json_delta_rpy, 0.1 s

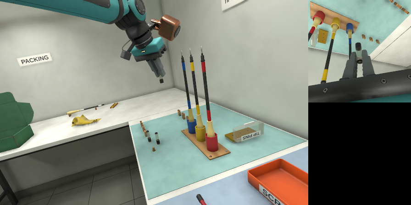R 529 347 1028, 38 22 -90, -51 86 0, 12. Base. Camera 293 -201 1092, 31 91 -28, 91 -37 -20

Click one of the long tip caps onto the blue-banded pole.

{"arm": {"position": {"x": 8.4, "y": 0.4, "z": 21.2}, "grip": 0.00}}
